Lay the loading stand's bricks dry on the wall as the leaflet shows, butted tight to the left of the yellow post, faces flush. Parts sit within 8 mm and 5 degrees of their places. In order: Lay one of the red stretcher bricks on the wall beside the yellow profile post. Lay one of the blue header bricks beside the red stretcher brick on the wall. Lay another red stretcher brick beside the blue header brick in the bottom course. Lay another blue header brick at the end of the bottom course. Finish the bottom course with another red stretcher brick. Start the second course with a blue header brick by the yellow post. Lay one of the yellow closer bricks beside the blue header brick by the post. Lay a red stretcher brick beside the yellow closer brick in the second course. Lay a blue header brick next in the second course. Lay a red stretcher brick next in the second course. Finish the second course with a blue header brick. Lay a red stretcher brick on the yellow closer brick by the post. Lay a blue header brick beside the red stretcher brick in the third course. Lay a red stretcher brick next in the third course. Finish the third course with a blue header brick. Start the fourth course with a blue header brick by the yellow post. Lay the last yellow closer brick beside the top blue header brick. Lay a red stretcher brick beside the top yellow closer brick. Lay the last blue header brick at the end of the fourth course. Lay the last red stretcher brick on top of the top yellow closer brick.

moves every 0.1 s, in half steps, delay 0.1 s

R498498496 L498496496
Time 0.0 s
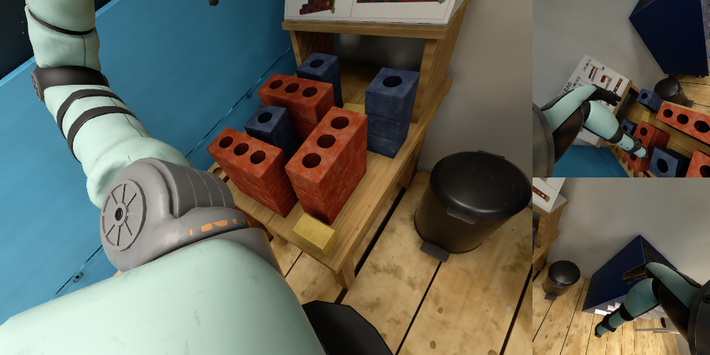C552 R556526274500600500590500544081t513490603i518589604m503590605e568487196 L485525351500600500410500456081t513510603i518411604m503410605e411531333 E565547

E496490
R500496498 E487466
R500496498 L500496498 E477437
E471420
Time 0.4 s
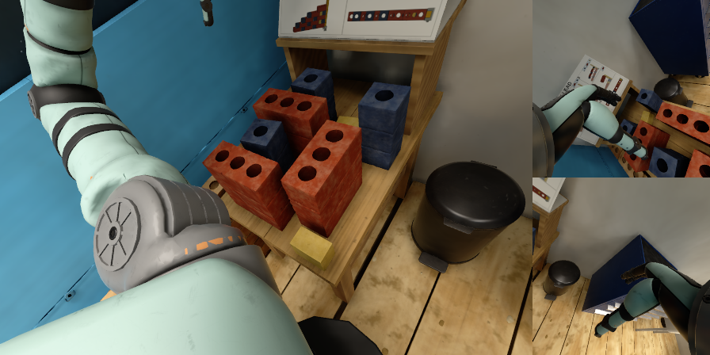C548 R554527275500600500589500547081t513490603i518589604m503590605e568488197 L481527349500600499412500453081t513510603i518411604m503410605e407532329 E564542

E472423
E481447
hold
hold
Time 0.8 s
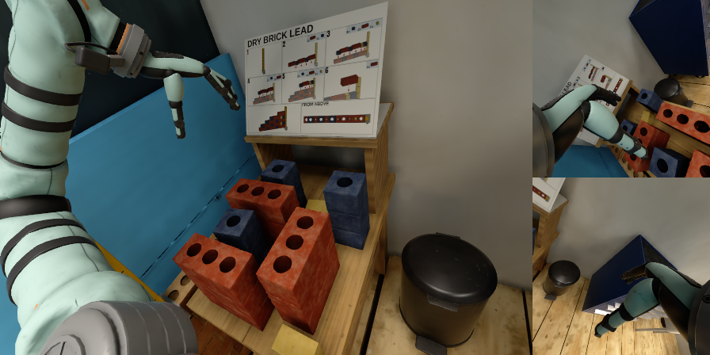C534 R547532277500600500583500556081t513490603i518589604m503590605e570493202 L466531343500600499417500444081t513510603i518411604m503410605e395537314 E557525

hold
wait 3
R500496496
R496484494e488478492 L496484494e492480488
R494466494502500498500e472448482 L494466492502500498500e480448476
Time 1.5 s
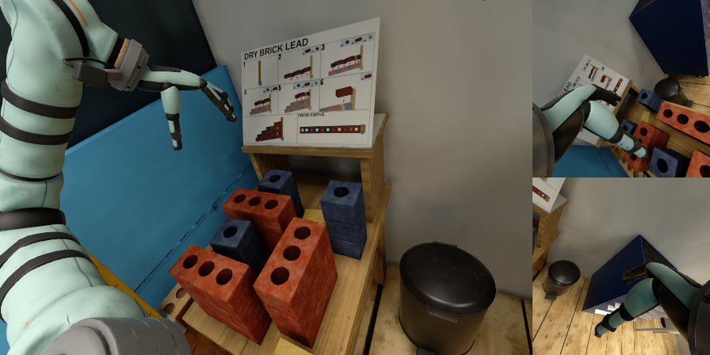C534 R547532277500600500582500557081t513490603i518589604m503590605e570493202 L465532343500600499418500443081t513510603i518411604m503410605e395537314 E557524

R494450492e468432480 L494452492e478430474
R496450492e472436484 L496452494e484428482
R502464498e478448490 L502462498e490438492
R508480504500500502500e486464496 L508476502e494456498
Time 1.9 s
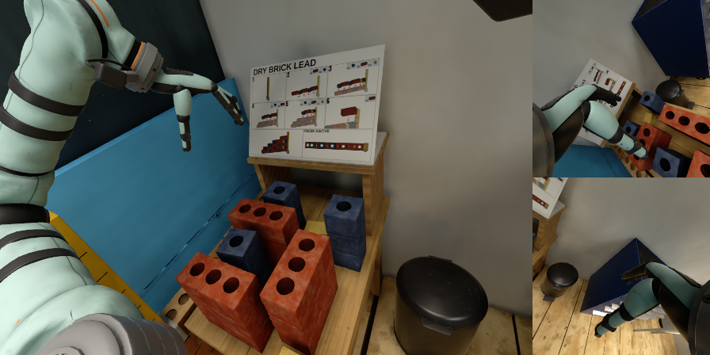C532 R552533280501600500583499556081t513490603i518589604m503590605e569491200 L471533346501600500417501444081t513510603i518411604m503410605e396534313 E557524

R508496504e494484500 L508492504500500502500e500478500
R504502500
R502498498500500500500 L500496498500500500500
hold
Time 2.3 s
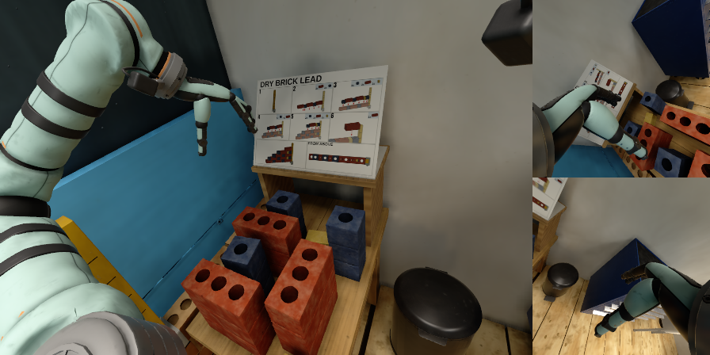C532 R556538282500600500583500556081t513490603i518589604m503590605e570491201 L475537349500600500417500444081t513510603i518411604m503410605e399534315 E557524

hold
hold
B500500504
B499499510
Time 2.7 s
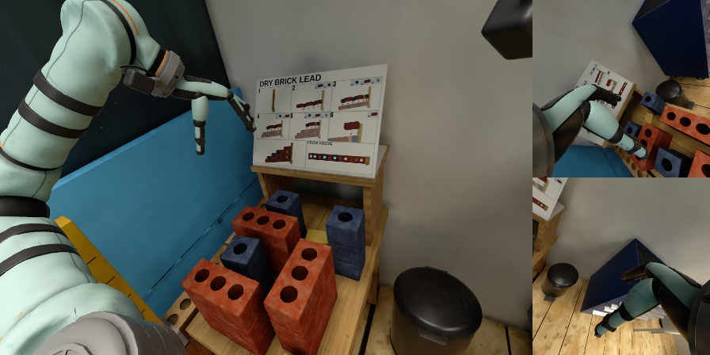C532 R556537282500600500583500556081t513490603i518589604m503590605e569491201 L475536349500600500417500444081t513510603i518411604m503410605e398534315 E557524

B498498516
B497497523
B497496529
B497496535
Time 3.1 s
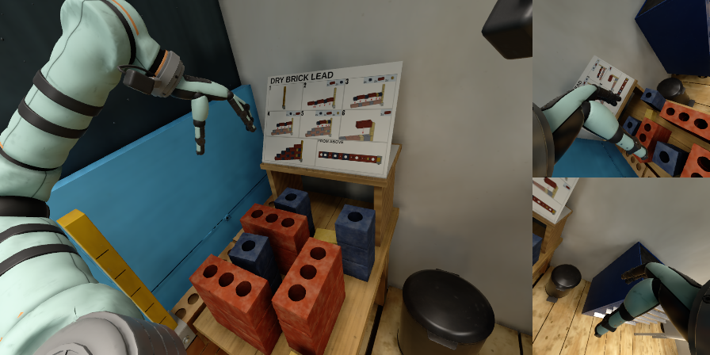C532 R556537282500600500583500556081t513490603i518589604m503590605e569491201 L475536348500600500417500444081t513510603i518411604m503410605e398534315 E557524

B496495541
B495494547
B495494552
B494494557
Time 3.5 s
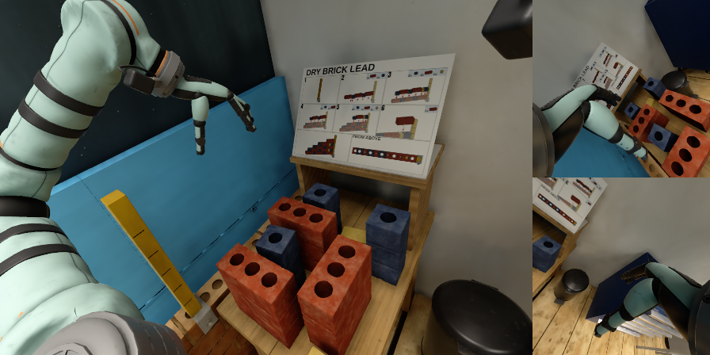C532 R556537282500600500583500556081t513490603i518589604m503590605e569491201 L475536348500600500417500444081t513510603i518411604m503410605e398534315 E557524

B493493561
B493492565
B493491570
B493491573
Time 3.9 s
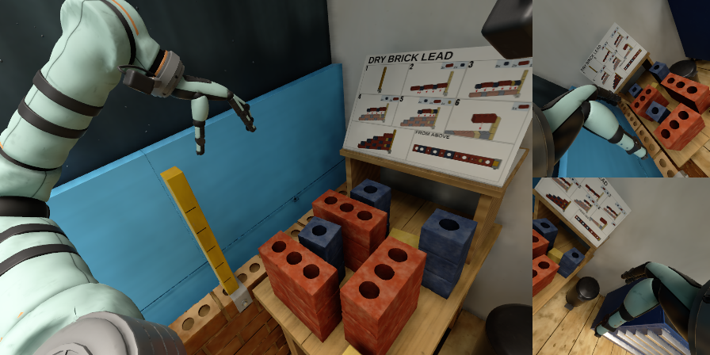C532 R556537282500600500583500556081t513490603i518589604m503590605e569491201 L475536348500600500417500444081t513510603i518411604m503410605e398534315 E557524

B493491576
B493490578
B492490580
B492490582
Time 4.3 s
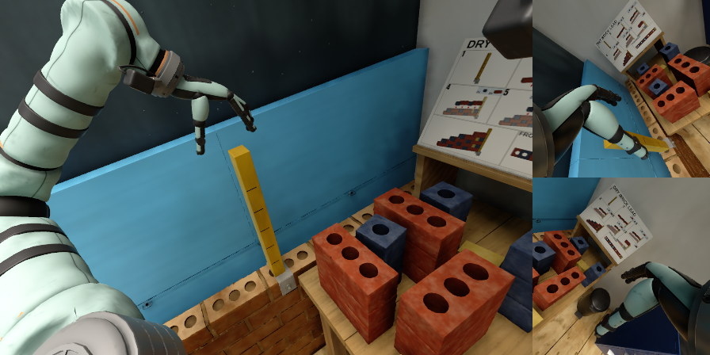C532 R556537282500600500583500556081t513490603i518589604m503590605e569491201 L475536348500600500417500444081t513510603i518411604m503410605e398534315 E557524

B492490583
B492490583
B492490582
B492490582
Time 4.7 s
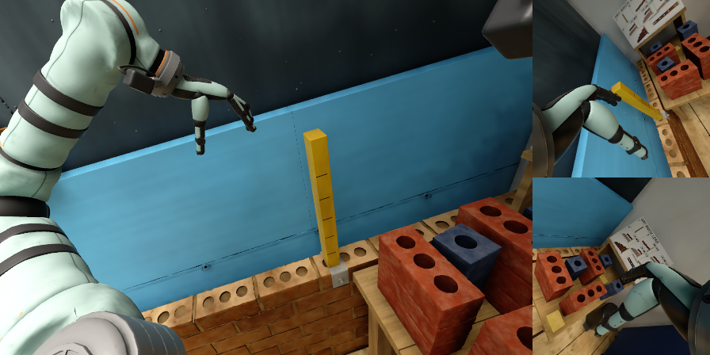C532 R556537282500600500583500556081t513490603i518589604m503590605e569491201 L475536348500600500417500444081t513510603i518411604m503410605e399534315 E557524

B492490581
B492490580
B492490577
B492491574
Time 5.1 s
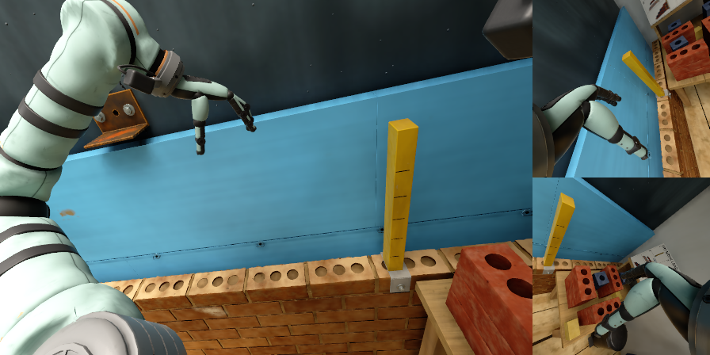C532 R556537282500600500583500556081t513490603i518589604m503590605e569491201 L475536348500600500417500444081t513510603i518411604m503410605e398534315 E557524

B493492571
B494492568
B494492564
B494492560
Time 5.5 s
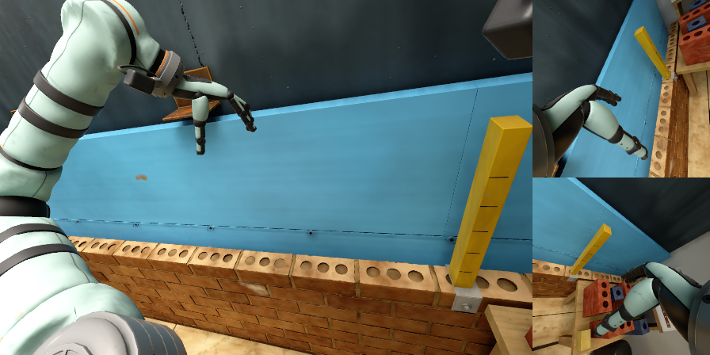C532 R556537282500600500583500556081t513490603i518589604m503590605e569491201 L475536349500600500417500444081t513510603i518411604m503410605e399534315 E557524

B494493555
B495494549
B496495544
B496496539
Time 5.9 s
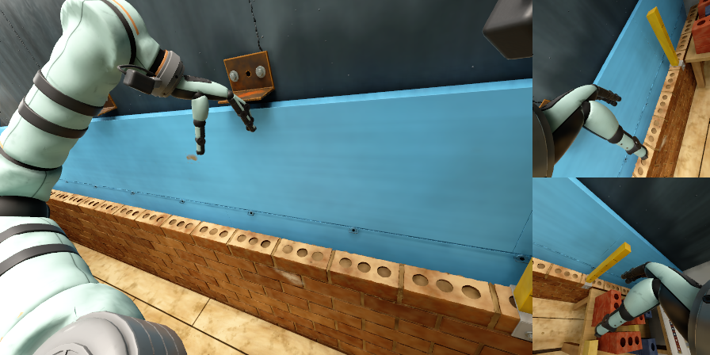C532 R556537282500600500583500556081t513490603i518589604m503590605e569491201 L475536349500600500417500444081t513510603i518411604m503410605e399534315 E557524

B496496533
B497497526
B498498520
B499498514
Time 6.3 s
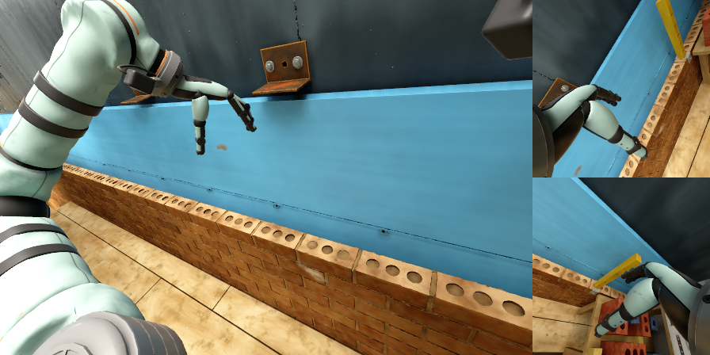C532 R556537282500600500583500556081t513490603i518589604m503590605e569491201 L475536349500600500417500444081t513510603i518411604m503410605e399534315 E557524

B500499507
hold
hold
hold
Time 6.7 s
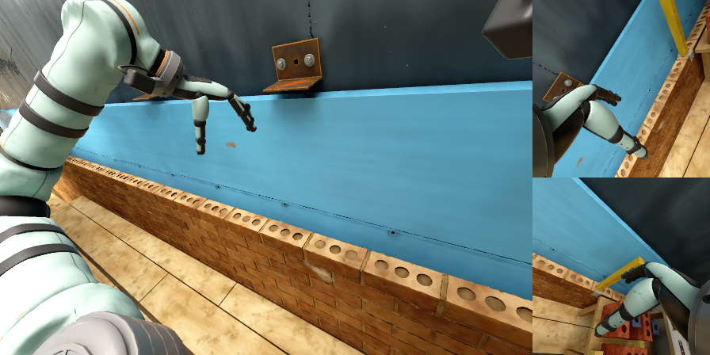C532 R556537282500600500583500556081t513490603i518589604m503590605e569491201 L475536349500600500417500444081t513510603i518411604m503410605e398534315 E557524

hold
hold
hold
hold
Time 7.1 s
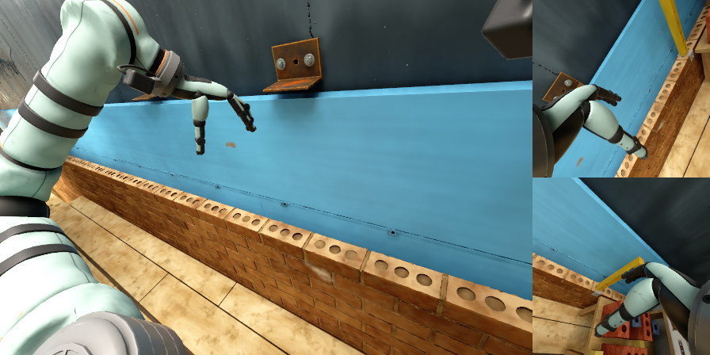C532 R556537282500600500583500556081t513490603i518589604m503590605e569491201 L475536349500600500417500444081t513510603i518411604m503410605e398534315 E557524

B500500503
B501501510
B503502521
B504504532
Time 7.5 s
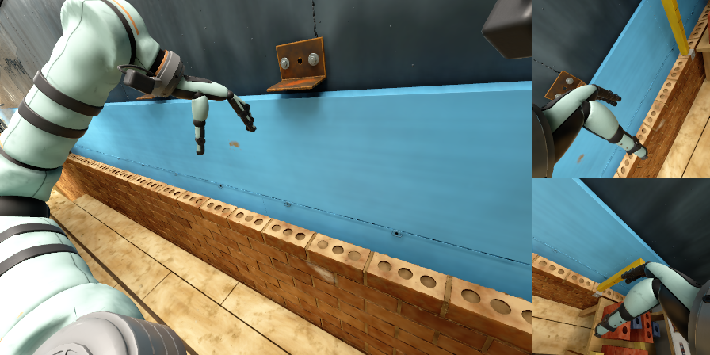C532 R556537282500600500583500556081t513490603i518589604m503590605e569491200 L475536349500600500417500444081t513510603i518411604m503410605e399534316 E557524

B505505542
B507506552
B508507560
B508507566
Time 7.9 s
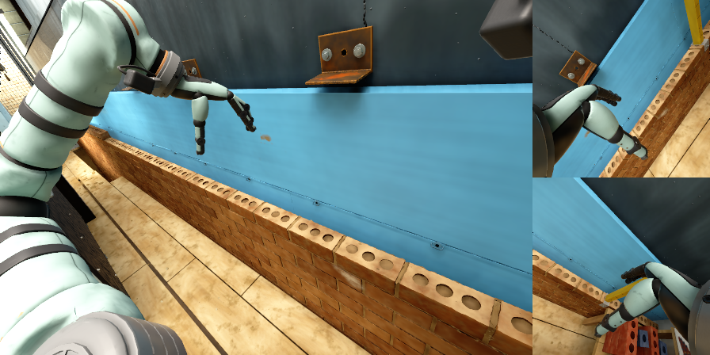C532 R556537282500600500583500556081t513490603i518589604m503590605e569491198 L475536349500600500417500444081t513510603i518411604m503410605e401534316 E557524

B508508571
B509509575
B510509577
B509509576
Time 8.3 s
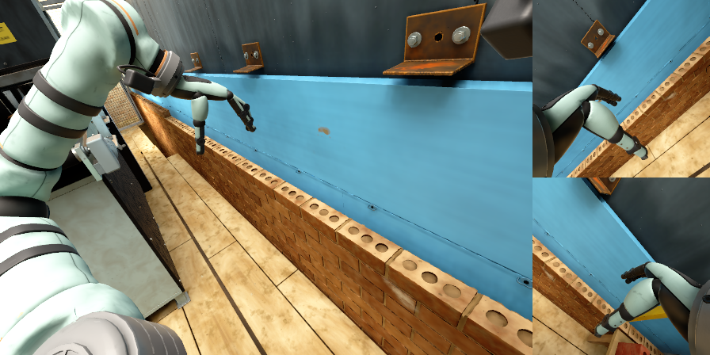C532 R556537282500600500583500556081t513490603i518589604m503590605e568491197 L475536349500600500417500444081t513510603i518411604m503410605e401534317 E557524

B509509574
B509508571
B508507567
B507507560
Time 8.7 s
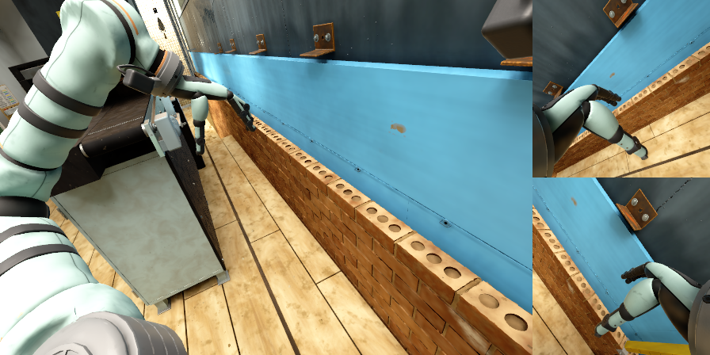C532 R556537282500600500583500556081t513490603i518589604m503590605e569491197 L475536348500600500417500444081t513510603i518411604m503410605e401534316 E557524

B507506552
B506505544
B504504534
B502503522
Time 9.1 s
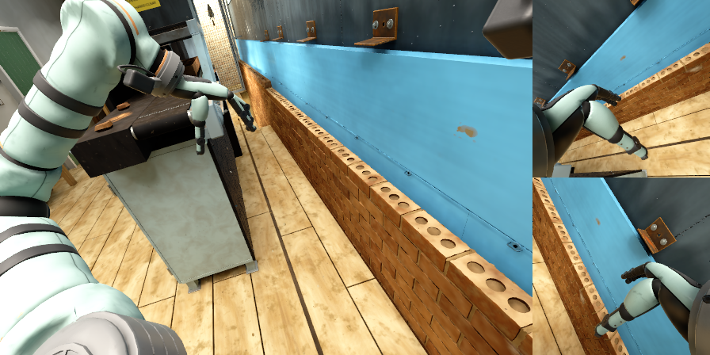C532 R556537282500600500583500556081t513490603i518589604m503590605e569491199 L475536348500600500417500444081t513510603i518411604m503410605e400534315 E557524

B501501511
hold
hold
hold
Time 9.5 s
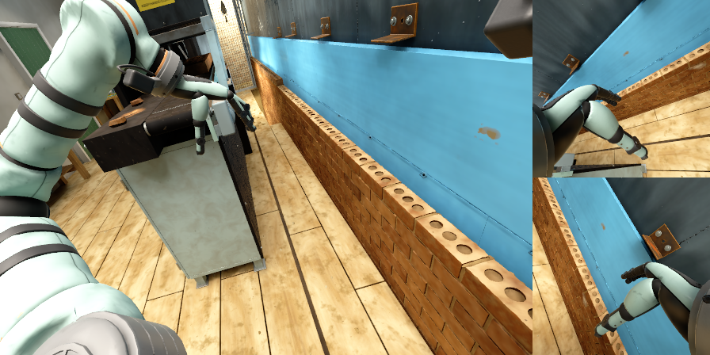C532 R556537282500600500583500556081t513490603i518589604m503590605e569491201 L475536348500600500417500444081t513510603i518411604m503410605e399534315 E557524

hold
hold
hold
hold
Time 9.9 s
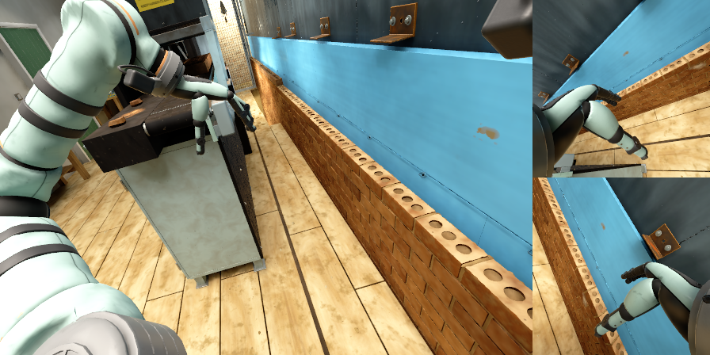C532 R556537282500600500583500556081t513490603i518589604m503590605e569491201 L475536349500600500417500444081t513510603i518411604m503410605e398534315 E557524

hold
E493501
E476503
E451506
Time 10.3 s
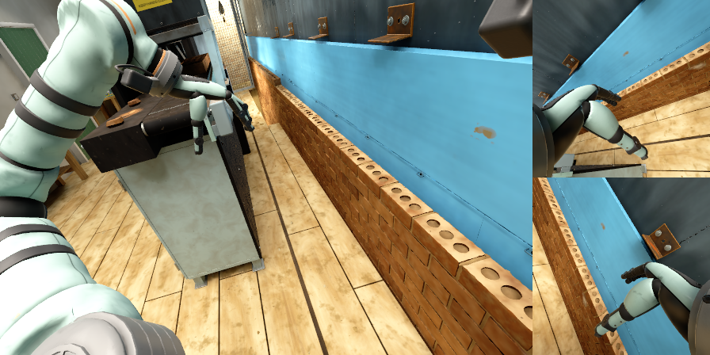C532 R555537283500600500582500557081t513490603i518589604m503590605e570491202 L473536348500600500418500443081t513510603i518411604m503410605e397534313 E556524

E423510
E396513
E373516
E354518
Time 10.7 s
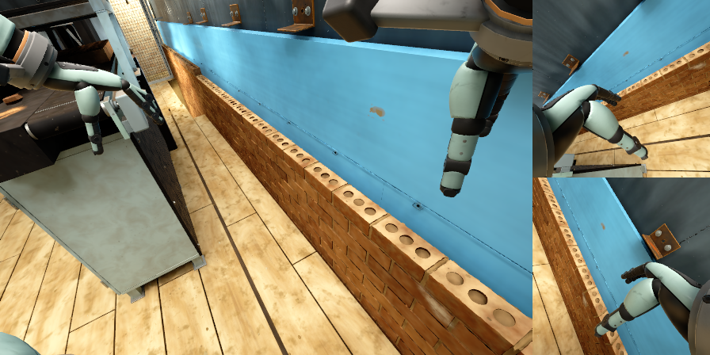C539 R533534299500600500558500582081t513490603i518589604m503590605e575489228 L434534332500600500442500418081t513510603i518411604m503410605e374531273 E536527

E341520
E333521
E333521
E338520
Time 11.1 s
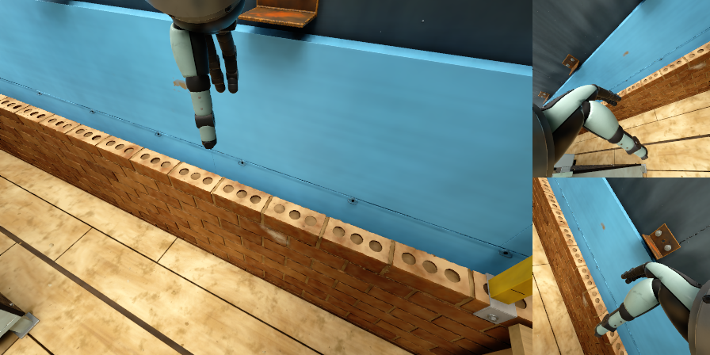C547 R481532305500600500493500600081t513490603i518589604m503590605e558486276 L383531268500600500507500400081t513510603i518411604m503410605e374528185 E496532

E350519
E368517
E391514
E418510
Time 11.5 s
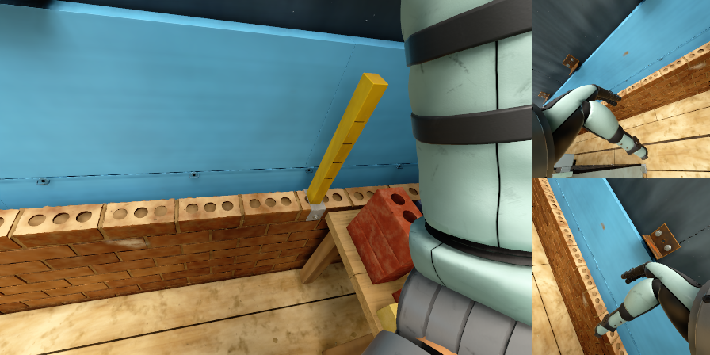C547 R440532280500600500435500576081t513490603i518589604m503590605e519486302 L382531192500600500565500424081t513510603i518411604m503410605e424528120 E459536

E448506
hold
hold
hold
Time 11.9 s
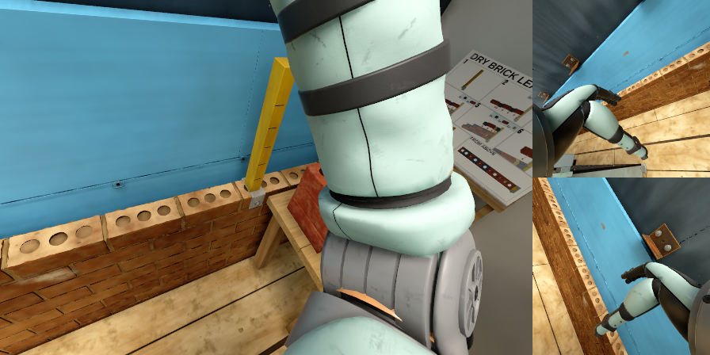C546 R430532265500600500420500559081t513490603i518589604m503590605e502486305 L394531166500600500580500441081t513510603i518411604m503410605e452529105 E445538

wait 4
Rt500499500i500502500
Rt500493497i500508496m500505498
Rt499487493i500515491m500512493
Rt500483489i500518488m500516490
Rt499486489i500515489m500515489
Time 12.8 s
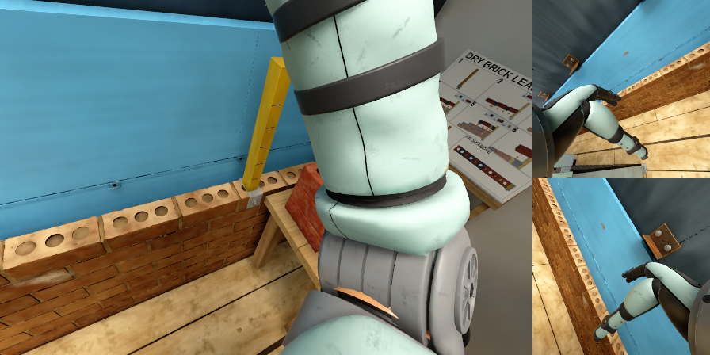C546 R429532264500600500419500559081t512483601i518594602m503595603e501486305 L395531165500600500581500441081t513510603i518411604m503410605e453529105 E445538

Rt499491492i500511491m500511491
Ri500508492
Rt500498498i500506494
Rt502499499i500504495
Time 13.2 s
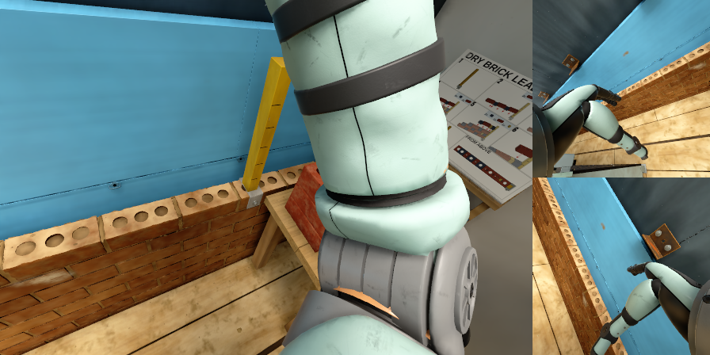C546 R429532264500600500419500559081t511469590i517608594m503610591e501486305 L395531165500600500581500441081t513510603i518411604m503410605e453529105 E445538

Ri500503496
R504500496496500500500i501503496
R503510488486500499500i501503496
R503520476472498497500i501503496e489520521
R504526460456498496500i500502496e489526529
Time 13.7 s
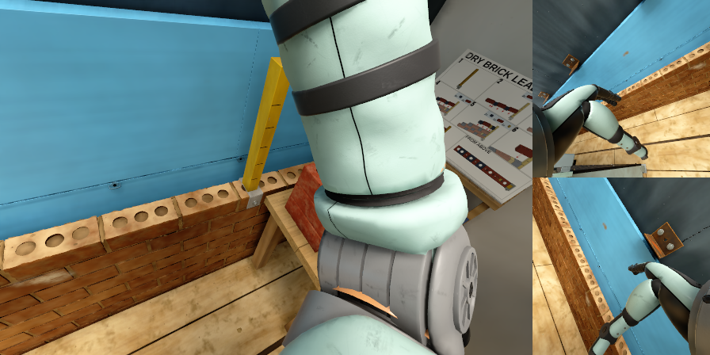C546 R430533263501600495419503559081t513469589i518610592m503611590e500487306 L395531165500600500581500441081t513510603i518411604m503410605e452529105 E445538

R509528445440502495500e486538541
R515522433423506492500e485552551
R518506425407512487500i500499500e487564559
R522484423393518481500e491576565
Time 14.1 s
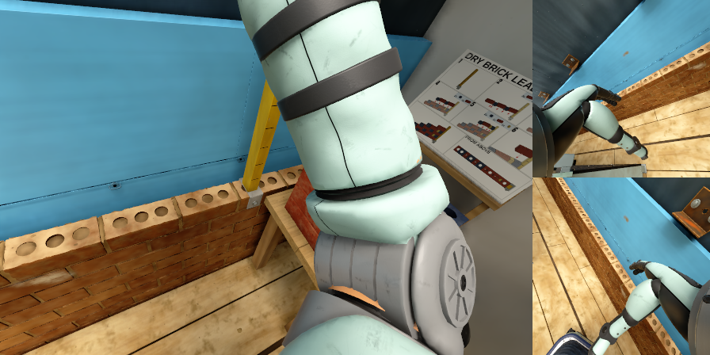C546 R431539250506588454421533552081t513469589i518612589m503611590e498495314 L395532165500600500581500441081t513510603i518411604m503410605e452529105 E445538

R523454433378528472500e497588570
R520424455366536459500e506598572
R510396494357542447500e516610571
R496382542351544435500e528622571
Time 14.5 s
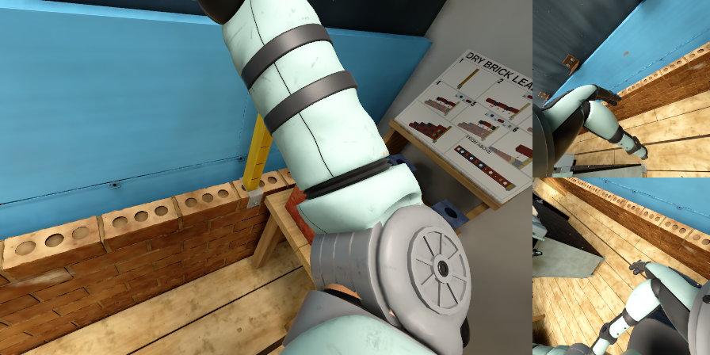C546 R436528234503519402445582514081t513469589i518610590m503611590e497512328 L395531165500600500581500441081t513510603i518411604m503410605e453529105 E445538

R481386597344546426500e539624562
R469410650340544416500e551628554
R467450690337540412500
R471502716337538412500
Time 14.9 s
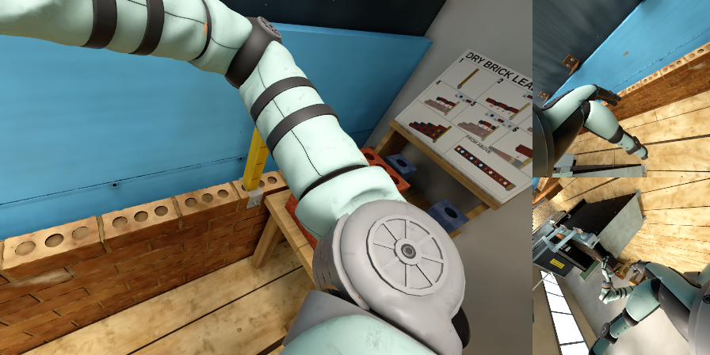C546 R429502254452433444487569429081t513469589i518610590m503611590e505536342 L395531165500600500581500441081t513510603i518411604m503410605e453529105 E445538

R485554723339536414500
R507602712344536420500
R532640689352540425500
R556660655362544431500
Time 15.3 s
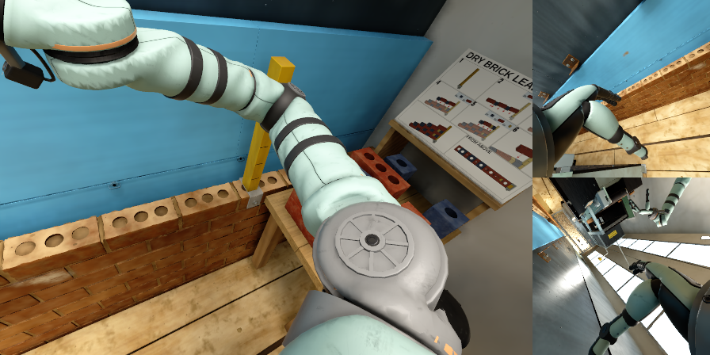C546 R422514304408476531477470408081t513469589i518610590m503611590e524558348 L395531165500600500581500441081t513510603i518411604m503410605e453529105 E445538

R578668620375546436500e592554489
R594664585389548442500e585546484
R605650555405548447500e577530482
R608630531419546450500e571516482
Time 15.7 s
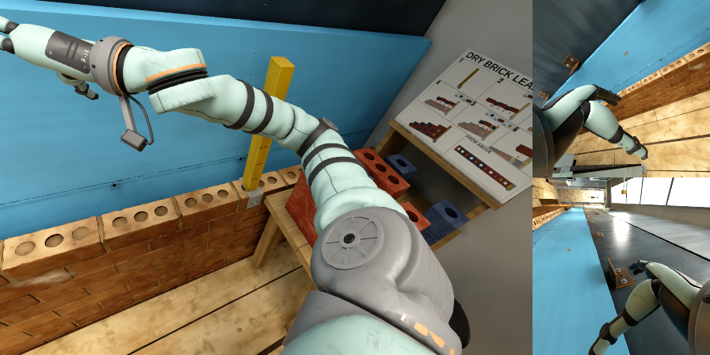C546 R436553332432560541428436474081t513469589i518610590m503611590e545570347 L395531165500600500581500441081t513510603i518411604m503410605e452529105 E445538

R605608515436544455500e561506485
R596584503450538460500e551498487
R584566498460532466500e537496488
R568546495471526471500e532494492
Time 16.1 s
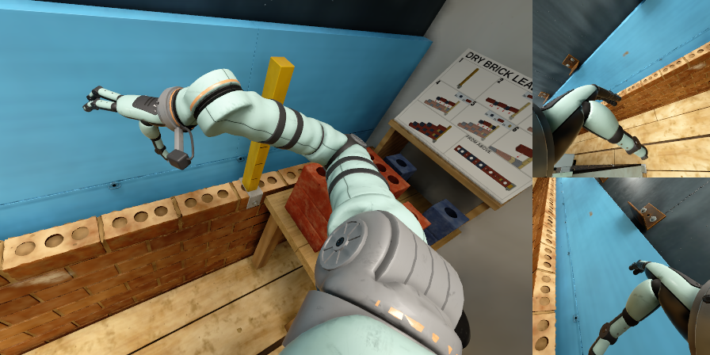C546 R459579337469593518410465527081t513469589i518610590m503611590e560573344 L395531165500600500581500441081t513510603i518411604m503410605e452529105 E445538

R550530493481518479500e520492495
R532516494489510487500e510494498
R516506499
hold
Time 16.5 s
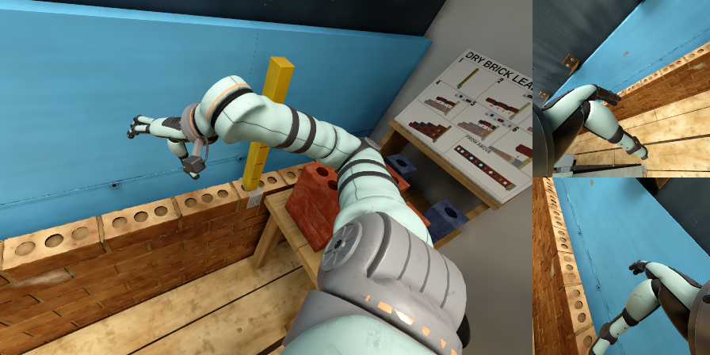C546 R471587336486599506411485543081t513469589i518610590m503611590e566572343 L395531165500600500581500441081t513510603i518411604m503410605e452529105 E445538

R502498500500502498500
hold
Rt499502501i500497502m500498502
R506496504t499507506i500494505m500492506
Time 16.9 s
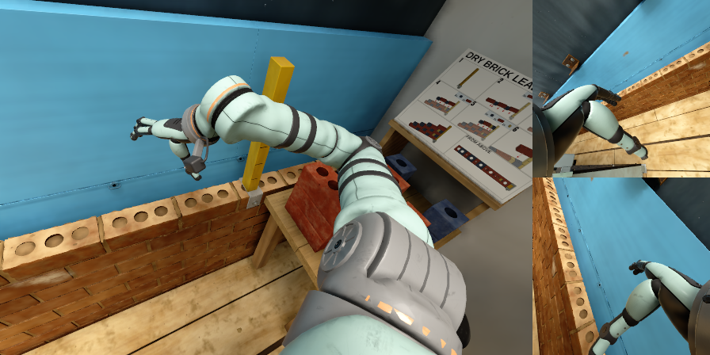C546 R472587336488599506411486544081t513469589i518610590m503611590e566571343 L395531165500600500581500441081t513510603i518411604m503410605e452529105 E445538

R515496513t500510509m500489509
R529496527i500495504m500495504
R544498538t500502501i500494504m500495503e543512476
R564500547500502500500t500498498e554524463
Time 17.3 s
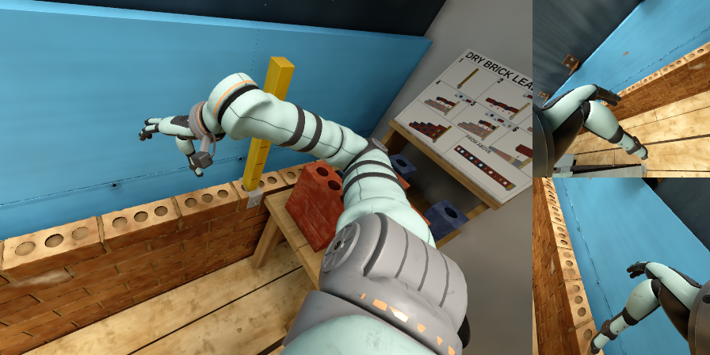C546 R475587340488599506411486544081t513477597i518604595m503602598e570571341 L395531165500600500581500441081t513510603i518411604m503410605e452529105 E445538

R579500552500504500500t500499499e562530453
R591502550502508500500t500502501m500499501e561532445
R598504541502510498500t500501500i500498501e559532439
R602506531500512498500t500506503i500494503m500497502e555532435
